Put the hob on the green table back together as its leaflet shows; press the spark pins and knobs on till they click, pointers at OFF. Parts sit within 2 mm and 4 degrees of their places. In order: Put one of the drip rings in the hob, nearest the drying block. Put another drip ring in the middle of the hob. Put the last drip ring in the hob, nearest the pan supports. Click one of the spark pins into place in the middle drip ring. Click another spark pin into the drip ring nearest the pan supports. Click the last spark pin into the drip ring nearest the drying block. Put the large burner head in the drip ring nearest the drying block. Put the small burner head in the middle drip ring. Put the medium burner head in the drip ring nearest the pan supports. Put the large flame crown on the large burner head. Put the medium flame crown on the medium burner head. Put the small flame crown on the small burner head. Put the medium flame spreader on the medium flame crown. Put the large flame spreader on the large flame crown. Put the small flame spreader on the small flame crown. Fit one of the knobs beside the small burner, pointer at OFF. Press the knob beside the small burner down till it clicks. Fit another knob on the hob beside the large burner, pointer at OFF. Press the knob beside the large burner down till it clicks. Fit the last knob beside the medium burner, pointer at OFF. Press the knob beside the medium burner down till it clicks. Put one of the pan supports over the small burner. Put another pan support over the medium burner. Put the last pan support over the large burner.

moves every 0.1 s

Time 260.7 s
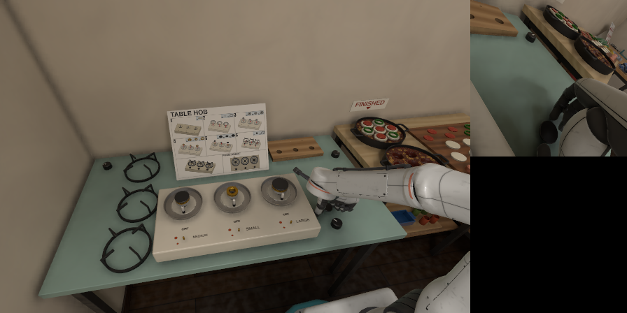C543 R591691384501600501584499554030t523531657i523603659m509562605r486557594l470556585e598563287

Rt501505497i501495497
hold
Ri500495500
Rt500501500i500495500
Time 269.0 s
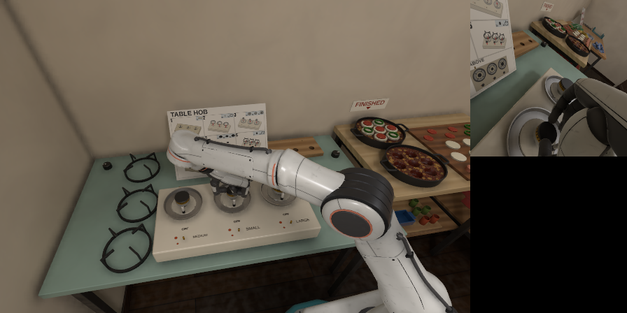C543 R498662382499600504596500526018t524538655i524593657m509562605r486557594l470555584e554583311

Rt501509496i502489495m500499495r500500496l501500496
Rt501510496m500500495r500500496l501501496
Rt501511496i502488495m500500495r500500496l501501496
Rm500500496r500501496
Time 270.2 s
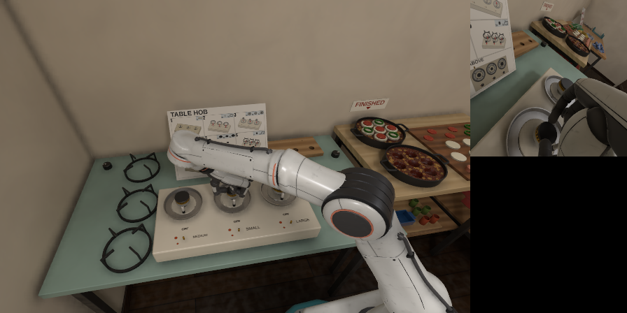C543 R498663382499600504596500526019t524537655i525593657m509563589r486560580l469559573e554583311

Rt500505498i500495498m500500501
Rt500499500i499500500m500499501r500499501l500500501
R502498499i500501500
Rt500498500i500502500r500499500
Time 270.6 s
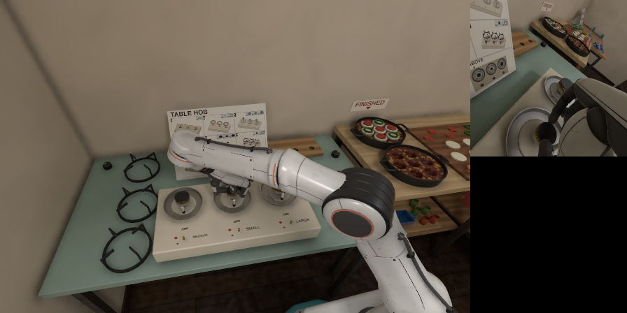C543 R498662382499600504596500526020t524537655i524593657m509562590r486559581l469559573e554583311

Rt500497500i500503500
Rt499495500i499506500m500499503r500499502l501499502
Rt498494504i498508502m500499508l500499502
Rt499496503m500500509r500499508l501497505
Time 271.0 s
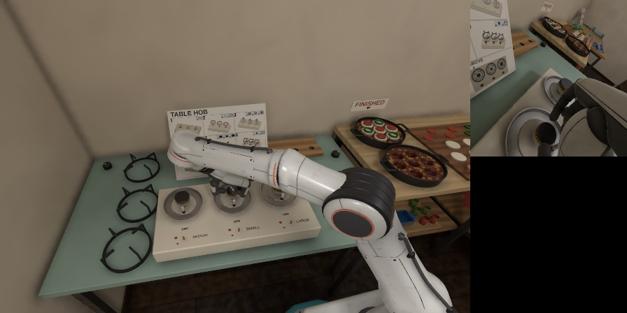C543 R498662382499600504596500526029t523530657i523601658m509561596r486558583l469558575e554583311

Rm500500509r499499506l500499504
R501496500i500501501m500500507l502497505
R501491500t500501500r500500503l501498504
R501484500499500500500m500501502r500500503l501499504
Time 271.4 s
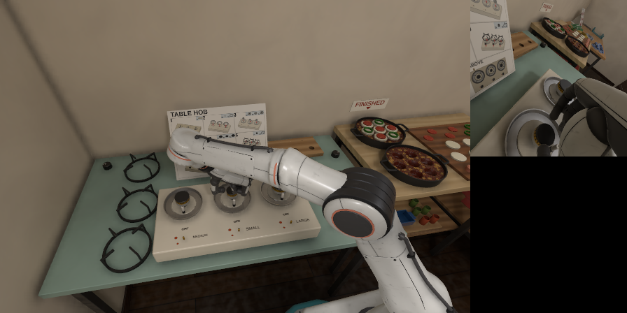C543 R498660382499600504596500527031t523530658i523603659m509561604r486557590l470555582e555582310

R502478500r500500503
R506477502499500500500r500500503l500501502
R513482507498500499500m500500501
R516489510498500499500
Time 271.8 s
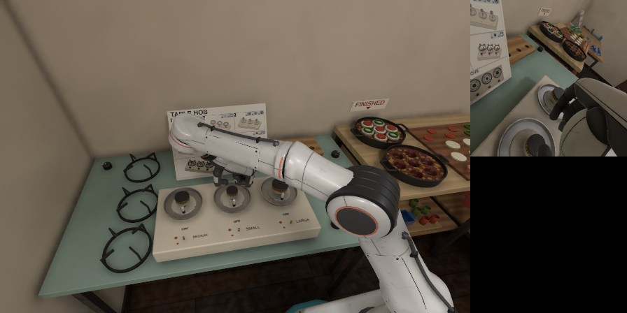C543 R501652384500600501596500527031t523530658i523603659m509562605r486557594l470556584e556582311

R515495509498500499500
R511498505
R505499502
R502499500
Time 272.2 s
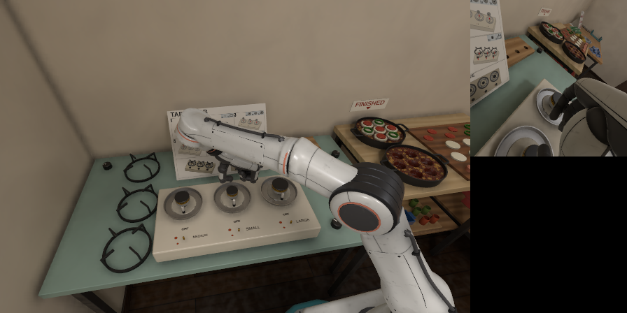C543 R505651386500600500596500527031t523530658i523603659m509562606r486557594l470556584e558581312

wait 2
Rt500499501i500501502
Rt501493508i500510510m499501513
Rt502477517i502527518m498513542
Rt500464516i506537514m498553564
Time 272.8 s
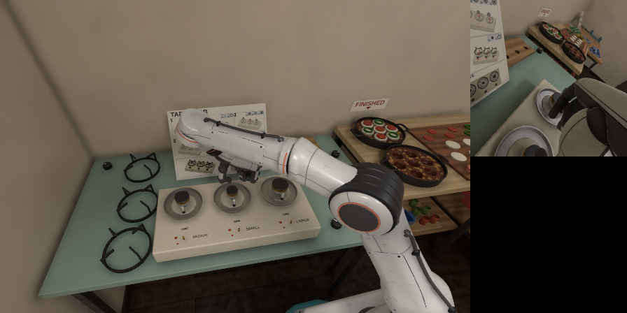C543 R505651386500600500596500527050t524520668i523618673m508563626r486557594l470556584e558581312

Rt502465507i509529505m501573553
Rt499481500i506510500m502566523
Rt498492498i505505499m502535503
Rt497497499m501515499
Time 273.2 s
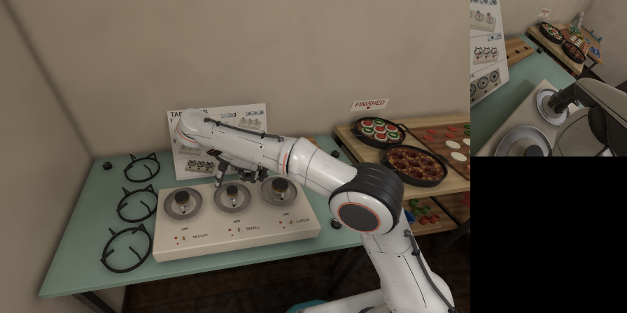C543 R505651386501600500596500527136t523486676i532646678m509644678r486557594l470556584e558581312

hold
Rt499502501i500498501m500499500
R501494499t500512502i500492501m500492500
R502487500t500517501i500488501m500488500
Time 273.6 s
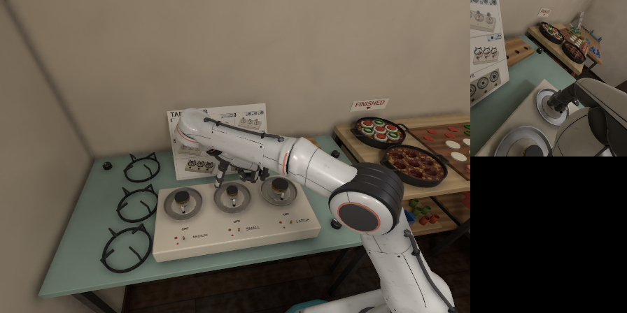C543 R505650386501600500596500527134t521489676i533643679m509645678r486557594l470556584e558581312

R509483504500497500500i500492499m500488500
R520485511500492500500t500509499i500496498m500488500
R531489519500488501500t500510500i500494499m500488500
R539493523500485501500t500514500i500489500m500488500
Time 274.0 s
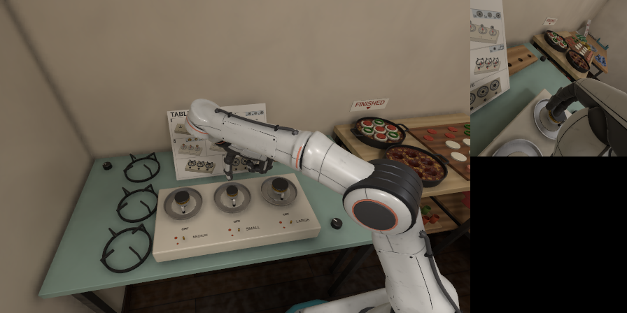C543 R512645391500600500593500537103t522506676i533633678m509628678r486557594l470556584e564577310

R543495526500483500500t500514500i500488500m500488500
R544497526501482500500t500511500i500488500m500488500
R543498526501482500500t500510500i501489500m500488500
R541499525501481500500t500509500i501488500m500488500
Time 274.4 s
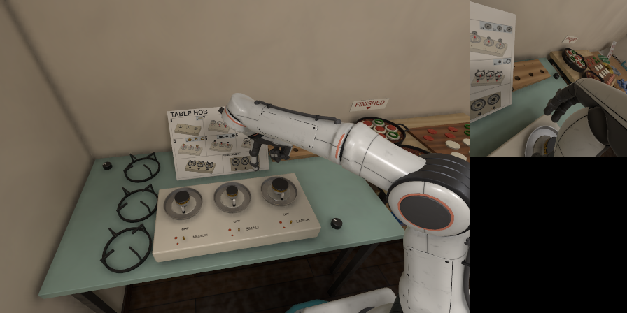C543 R530644403500600499580501560071t521522676i533616678m509612678r486557594l470556584e578569305

R540499524501481499500t500508500i500488500m500489500
R539500523502482499500t500507500i500489500m500495500
R539500523502481500500t500501500i500495500m500497500
R538501523501481500500t500502500i500497500
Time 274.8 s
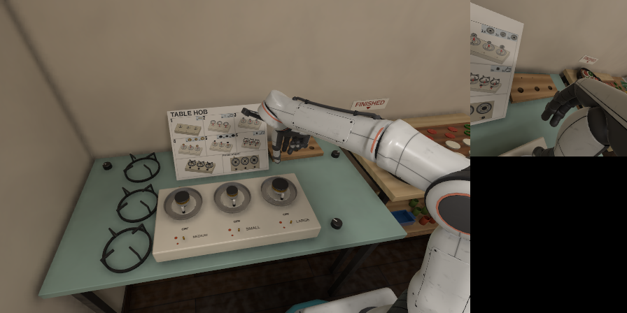C543 R547644414500600499559501581051t522531676i534603678m509602678r486557594l470556584e589566299

R537501522501482500500i500498500m500497500
R537501522501481500500t500508499i499495499m500495499r500501497l501500497
R536501522501481501500t500502500i500498500m500499500r499500500l501500500
R537502522502481501500t500499500i500501500m500502500r500500501l500500501
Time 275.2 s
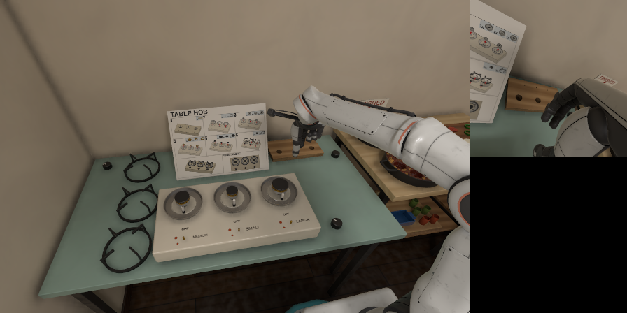C543 R562645424500600498534502594042t522535676i533599678m509598677r486557592l470556583e595565297

R537503522502481500500
R536502522501482500500
R536503522501482500500
R536504522501481501500
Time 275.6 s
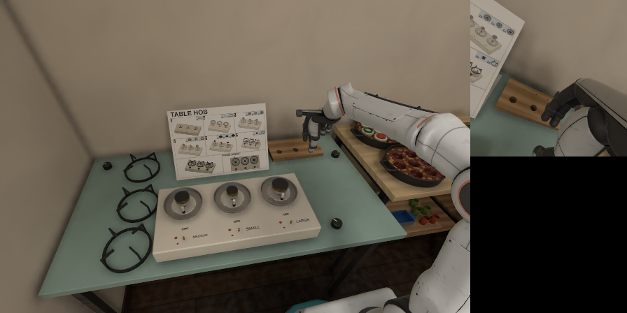C543 R578647434501600498506502600047t521532676i534601678m509601678r486557594l470556584e598565301

R536504522501481501500
R537505523502482500500
R537506523501481500500
R537508523501481501500
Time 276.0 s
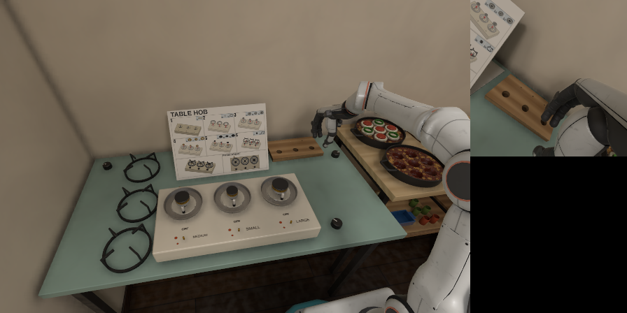C543 R593649443501600499477501597047t521532676i534601678m509601678r486557594l470556584e603568311

R538509524501481501500
R538511523501482501500
R537514523500482501500
R538518523500481500500
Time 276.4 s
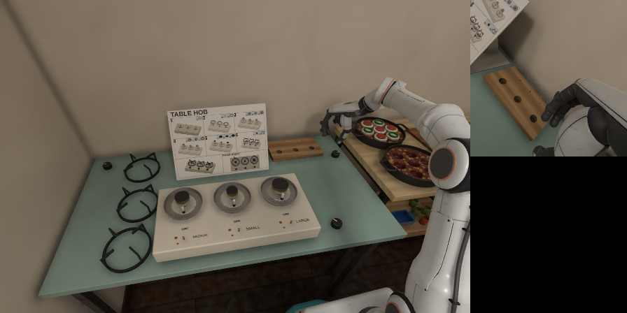C543 R609654454500600499450501587047t521532676i534601678m509601678r486557594l470556584e611577328

R536524522500482500500
R532530520501483500500
R524533515501485500500
R516533509500487500500
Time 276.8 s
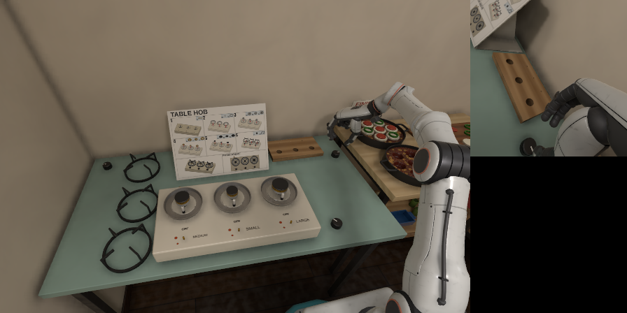C543 R623667463501600500429501570047t521532676i534601678m509601678r486557594l470556584e621594344

R508527504500491500500
R503521502500494500500
R500512500500496500500
hold
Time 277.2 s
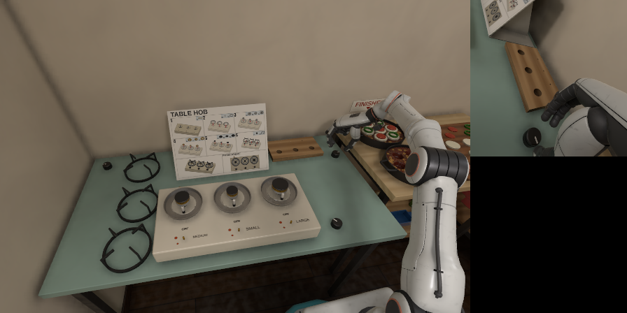C543 R625677464500600499422501562047t521532676i534601678m509601678r486557594l470556584e624602350

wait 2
R500499499
hold
R499499499
hold
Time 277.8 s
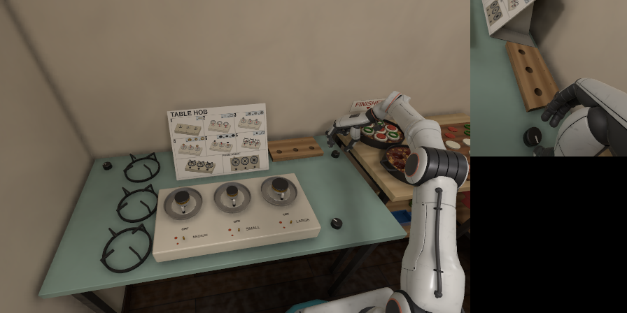C543 R625677464500600499422501562047t521532676i534601678m509601678r486557594l470556584e624602350

hold
R499500499
R498504496501500500500
R497508494
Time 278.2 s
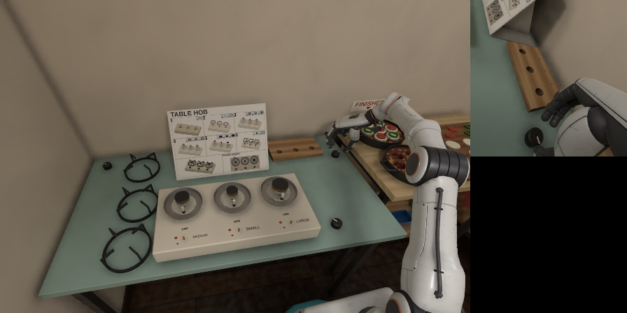C543 R625678464500600500422500562047t521532676i534601678m509601678r486557594l470556584e624601349

R497513494
R498516497
R499515498
R499511499
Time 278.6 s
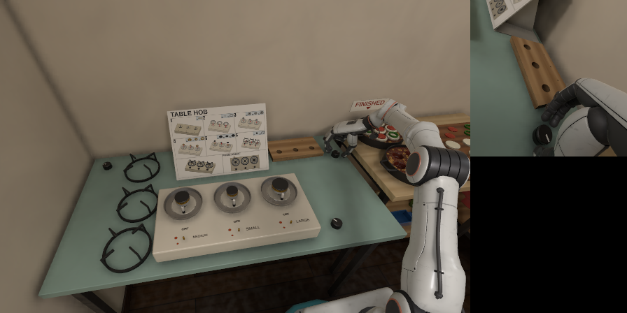C543 R624685463500600500422500562047t521532676i534601678m509601678r486557594l470556584e624600349

R499505499
hold
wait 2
R500499499t500502500i500498500m500498500
Rt500504500i500495500m500496500
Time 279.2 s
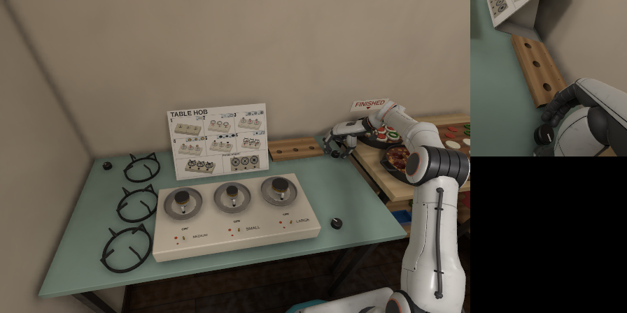C543 R624686463500600500422500562047t521533676i534600678m509601678r486557594l470556584e624601349

R500500499m500496500
Rt500503500i500495500m500496500
Rt500503500i500495500m500496500
Rt500503500i500495500m500496500
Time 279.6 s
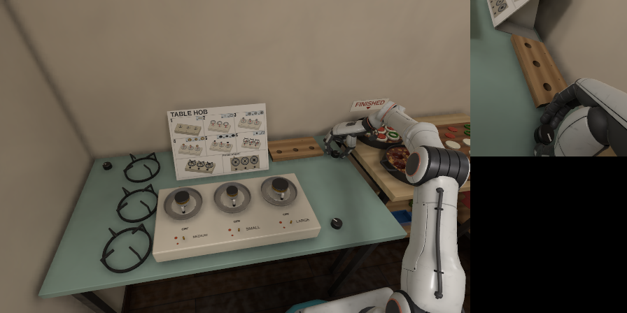C543 R624686463500600500422500562036t522537676i534594678m509595678r486557594l470556584e624601349

Rt500503500i500495500m500496500
Rt500503500i500495500m500496500
Rt500499500i500500499m500496500
R500499499t500501500i500499500m500501500
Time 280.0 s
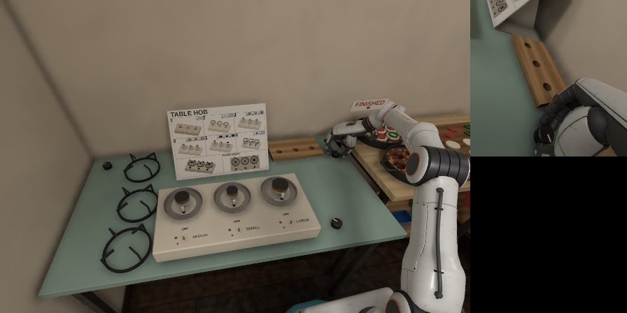C543 R624686463500600500422500562032t522537677i534591678m509590678r486557594l470556584e624601349

Rt500506499i499497499m500499499r500500499l501500499
Rt501511498i499494499m500497499r500500496l501500496
Rm500496499
Rm500496499r500500496l501501496
Ri499494499r500500496l501501496
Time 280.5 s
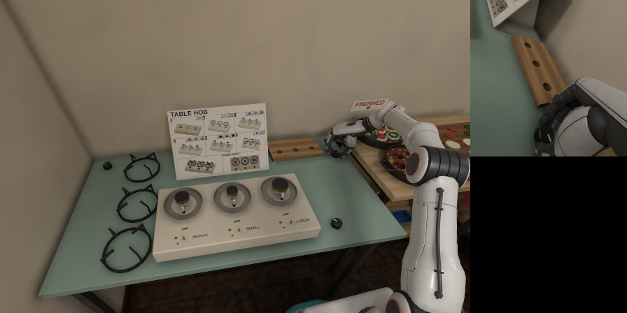C543 R624686463500600500422500562030t522539677i534590678m509591678r486557589l470556580e624601349

Rr500500496
Rt501510498r500501496l500501497
R500498499r500501496l500501497
R500492499i499494498m500496498r499501496l500501497
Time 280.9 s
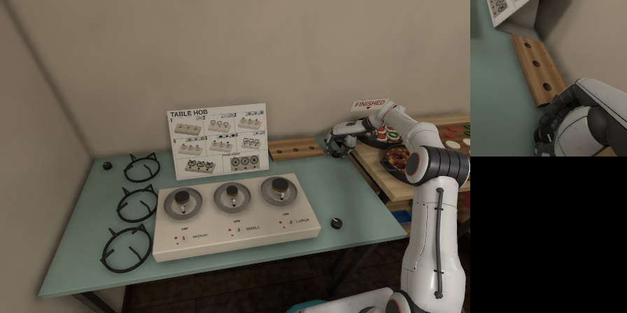C543 R624686463500600500422500562030t522539677i534590678m509590678r486558584l470558576e624601349

R499483498500499500500r499501496l500501497
R497473495500497500500t501511497r499501497
R495467491500495500500r500502498l500501499
R489464481500492500500t501512497r500502499
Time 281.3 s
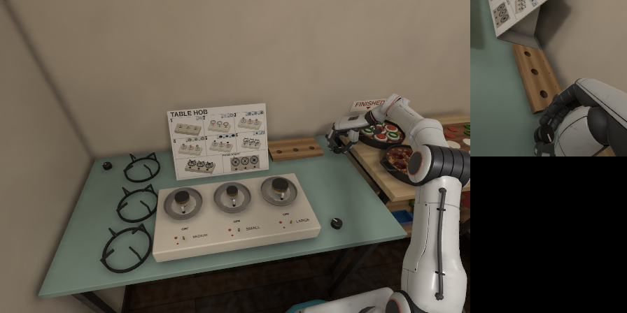C543 R623676461500600500419500559029t522539676i534590678m509590677r486559580l469559573e623598347

R482465471500490500500i499493498m499495498r500502499
R475470463499489500500
R471475459499488500500m500495499
R469481457499487500500
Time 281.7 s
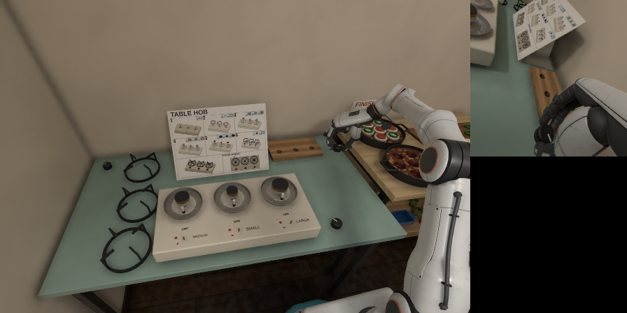C543 R613663446501600501411500545029t522539676i534589678m509590677r486561580l469559572e618585336

R468484456498487501500
R465487456498486501500
R465489457498486500500
R463491457498486500500
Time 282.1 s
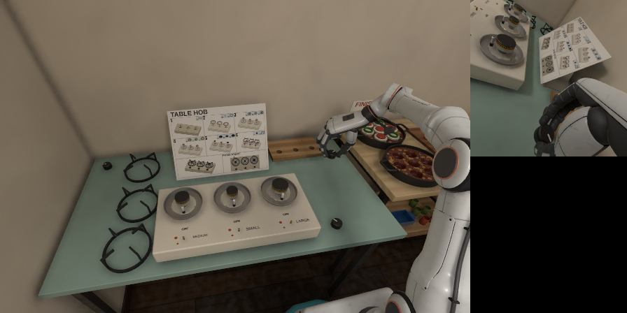C543 R599657428501600502404500526029t522539676i534589678m509590678r486561580l469559572e611575324

R463492457498485501500
R462493458498485501500
R461494459498485501500
R460494459498485500500
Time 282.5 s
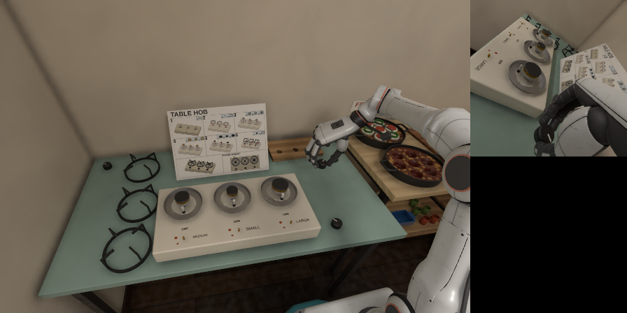C543 R583654410500600501400500505029t522539676i534589678m509590678r486561580l469559572e605569313

R460495460498484500500
R459495461498484501500
R459496462499485501500
R458497463499485501500
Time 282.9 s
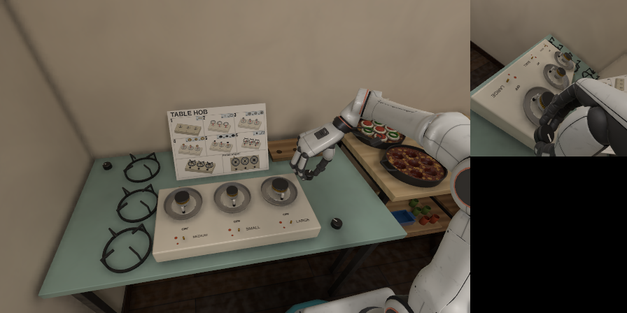C543 R565653394501600501402501482029t522539676i534589678m509590678r486561580l469559572e601566303

R457497463498485501500
R457498464498485501500
R456498465499485501500
R456498466499486501500
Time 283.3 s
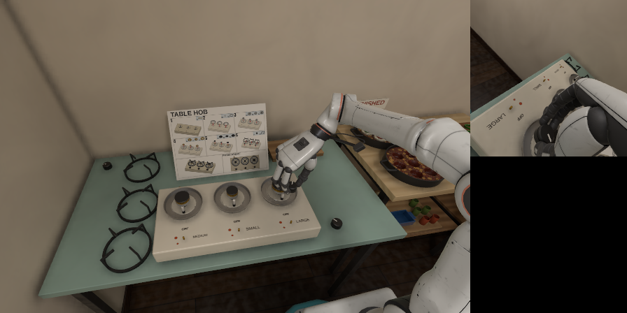C543 R546652378501600501408501460029t522539676i534589678m509590678r486561580l469559572e597564298

R455498467499486501500
R453498468499486501500
R453499470499487501500
R453500472499488501500
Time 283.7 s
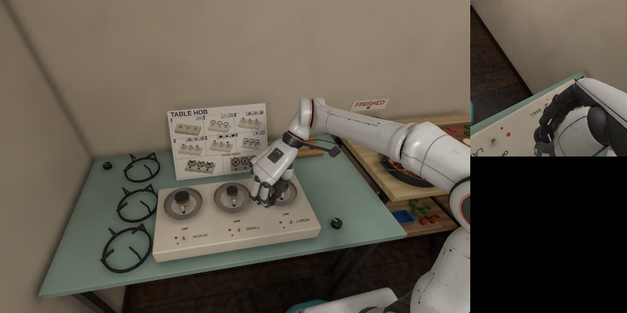C543 R526651365501600501419501442029t522539676i534589678m509590678r486561580l469559572e593565297

R452501474499488501500
R452502476499489502500
R454504479499490502500
R464510485499492502500
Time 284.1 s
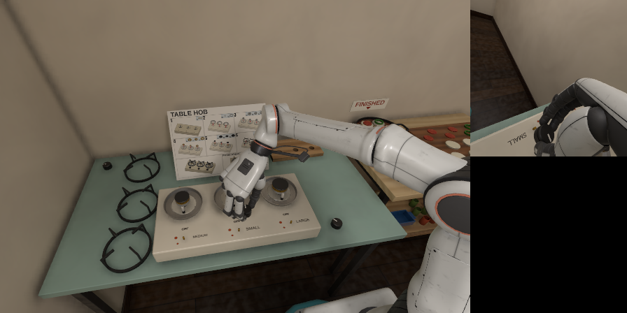C543 R506652354501600500430501429029t522539676i534589678m509590678r486561580l469559572e586567301

R476517491500494502500
R489519497
R497517499
R501510500500500501500
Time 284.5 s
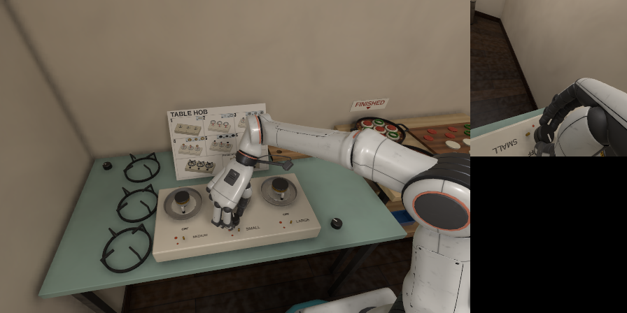C543 R499660352501600500434500425029t522539676i534589678m509590678r486561580l469559572e581568304

hold
hold
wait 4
R502499500
hold
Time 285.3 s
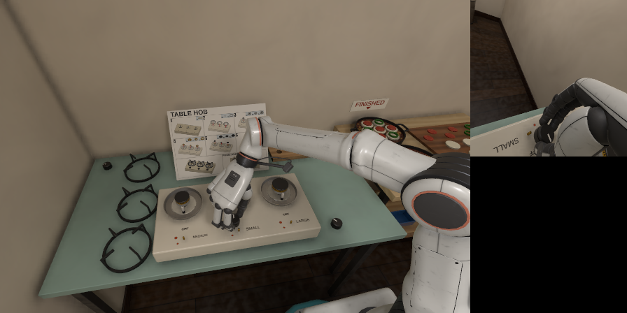C543 R499660352500600500434500425029t522539676i534589678m509590678r486561580l469559572e581568304

hold
hold
R506501495
R510503491499499501500
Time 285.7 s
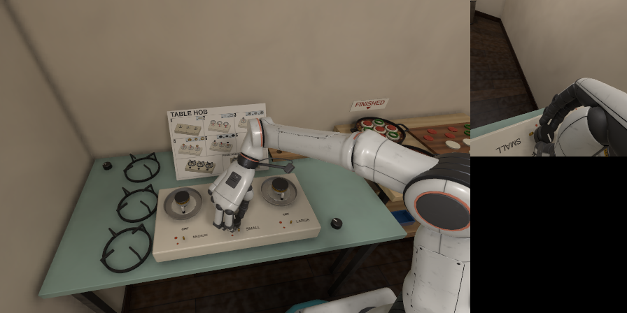C543 R501661351500600500434500425029t522539676i534589678m509590678r486561580l469559572e582568304

R511505490499498501500
R508506493
R505507496
R502507499
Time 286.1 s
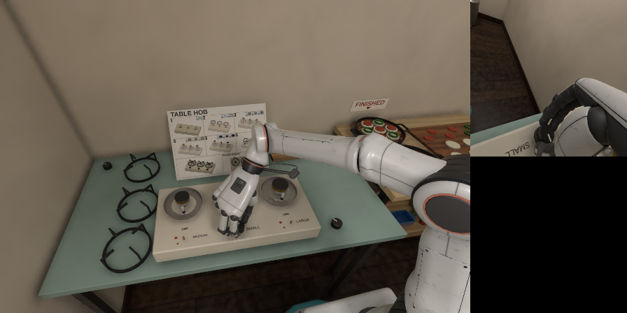C543 R503664349499600499435499424029t522539676i534589678m509590678r486561580l469559572e584567302

R501508499
R501507499
R502504499
hold
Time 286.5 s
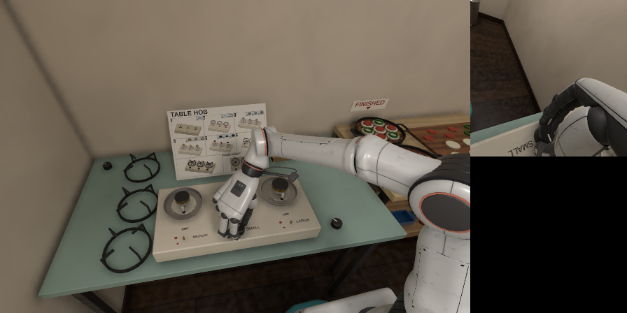C543 R503667348500600499435499424029t521539676i534589678m509590678r486561580l469559572e583568303

R501499500
hold
Rt501509498i499494498m500496498
Rt500503500i500498500m500499500
R501498500t500499500i500501500m500501500
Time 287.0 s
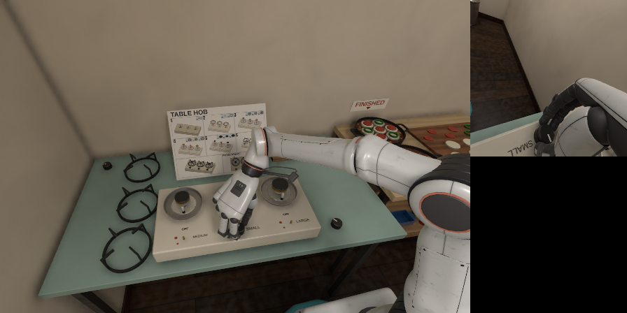C543 R503667349500600499435499424031t521538677i534590678m509591678r486561580l469559572e583568303

Rt500499500i500501500m500502500
Rt500499500i500502500m500502500
R501499499t500498500i500503500m500502500
Rt500495500i500507500m500507500r500499502l500499502
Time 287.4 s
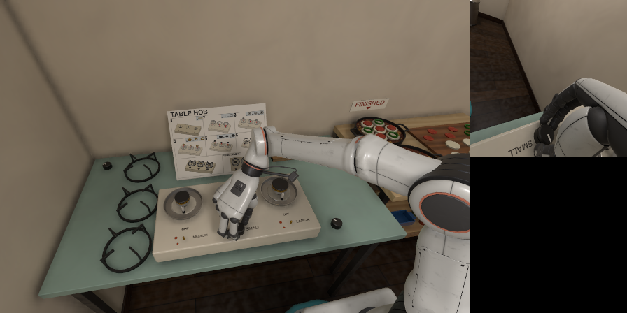C543 R503667349500600499435499424036t521536677i534593678m509593678r486560580l469559573e583568303

Ri500507500r500496504l500500504
R501496500t500499500r500498508l500499505
R501489500501500500500r500499506l500499505
R498484496r500500504l501497506
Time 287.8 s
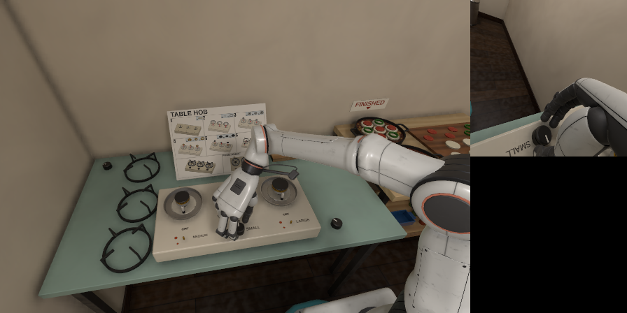C543 R503664349500600500435500424044t521534677i534599678m509599678r486558588l469558579e583567302

R492483490r500500503
R488488486r500500503l501498504
R487497485r500500503l501500502
R490505489r500500503l501500502
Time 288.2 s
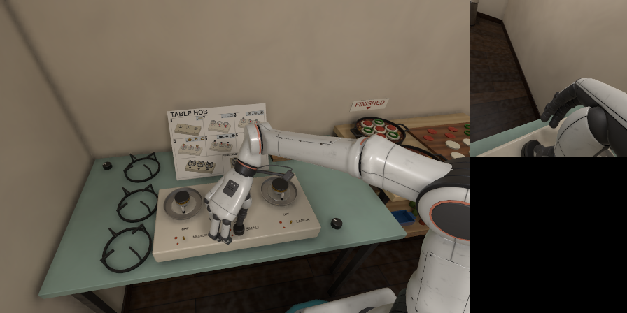C543 R498661343500600500435500424044t521534677i534599678m509599678r486557592l470555584e583567300

R496508494r500500503
R500509498
R501512499
R502514500
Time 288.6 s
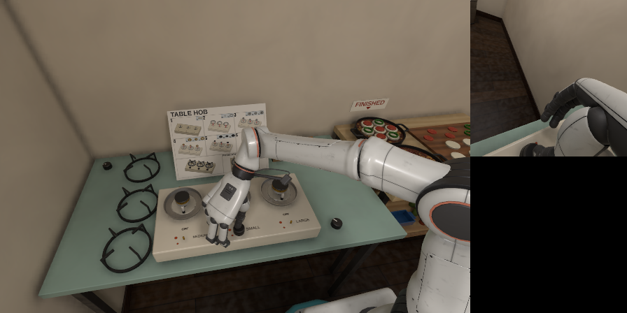C543 R497662342501600501435501424044t522533676i534599678m509599678r486557594l470555585e583567300

R502515500
hold
R501515499
R502512499
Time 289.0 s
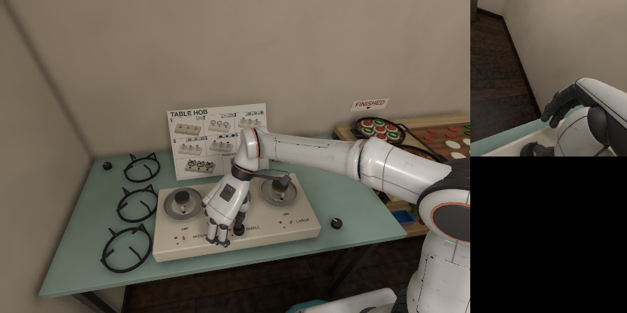C543 R497662342502600503435503424044t522534676i534599678m509599678r486557594l470555585e583567299

R502506499t499500501
R502500500
R501494500
R501491500
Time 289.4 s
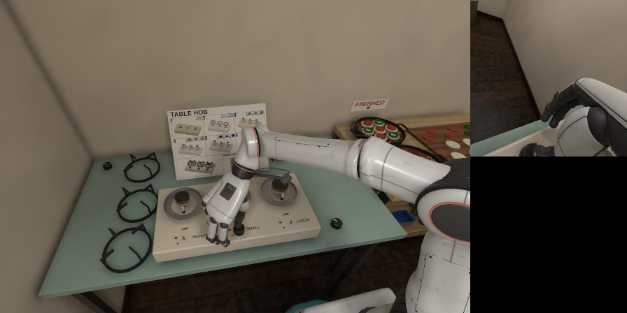C543 R497661342501600501435501424044t521534677i534599678m509599678r486557594l470555585e583567299

R502492500
hold
hold
hold
